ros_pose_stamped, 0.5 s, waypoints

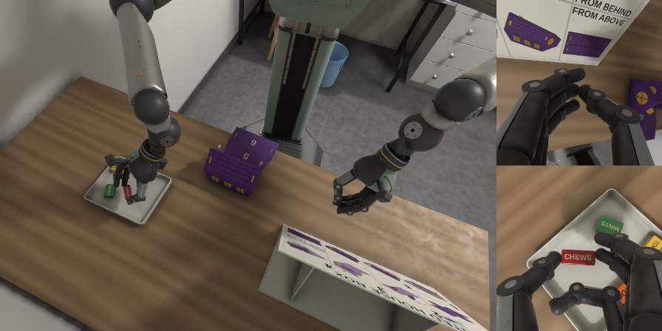R 706 -351 862, 44 -44 -78, -72 -70 -1, 41, tips 0 -31 145, 23 27 147, 0 27 148, -23 -21 98. L 612 200 958, 38 -34 -86, -15 -94 30, 0, tips 0 8 145, 23 -2 146, 0 -7 148, -23 -5 146. Camera 942 29 1577, -50 -10 -86, -28 96 5
right_pose: {position: {x: 0.7064, y: -0.3511, z: 0.8621}, orientation: {x: 0.870, y: -0.368, z: 0.304, w: 0.124}}
right_gripper: {position: 0.0411}
right_thumb: {thumb_x: 0.0000, thumb_y: -0.0314, thumb_z: 0.1449}
right_index: {index_x: 0.0230, index_y: 0.0265, index_z: 0.1466}
right_middle: {middle_x: 0.0000, middle_y: 0.0274, middle_z: 0.1477}
right_ring: {ring_x: -0.0230, ring_y: -0.0215, ring_z: 0.0975}
left_pose: {position: {x: 0.6124, y: 0.1997, z: 0.9576}, orientation: {x: 0.964, y: -0.041, z: 0.203, w: 0.165}}
left_gripper: {position: 0.0000}
left_thumb: {thumb_x: 0.0000, thumb_y: 0.0076, thumb_z: 0.1448}
left_index: {index_x: 0.0230, index_y: -0.0024, index_z: 0.1460}
left_middle: {middle_x: 0.0000, middle_y: -0.0069, middle_z: 0.1476}
left_ring: {ring_x: -0.0230, ring_y: -0.0052, ring_z: 0.1457}

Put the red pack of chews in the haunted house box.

right_pose: {position: {x: 0.6331, y: -0.2635, z: 0.9234}, orientation: {x: 0.913, y: -0.273, z: 0.290, w: 0.091}}
right_gripper: {position: 0.0250}
right_thumb: {thumb_x: 0.0000, thumb_y: -0.0296, thumb_z: 0.1450}
right_index: {index_x: 0.0230, index_y: 0.0266, index_z: 0.1464}
right_middle: {middle_x: 0.0000, middle_y: 0.0202, middle_z: 0.1472}
right_ring: {ring_x: -0.0230, ring_y: -0.0213, ring_z: 0.0975}
left_pose: {position: {x: 0.6120, y: 0.2001, z: 0.9578}, orientation: {x: 0.964, y: -0.041, z: 0.203, w: 0.165}}
left_gripper: {position: 0.0005}
left_thumb: {thumb_x: 0.0000, thumb_y: 0.0045, thumb_z: 0.1436}
left_index: {index_x: 0.0230, index_y: -0.0016, index_z: 0.1456}
left_middle: {middle_x: 0.0000, middle_y: -0.0037, middle_z: 0.1465}
left_ring: {ring_x: -0.0230, ring_y: -0.0051, ring_z: 0.1456}
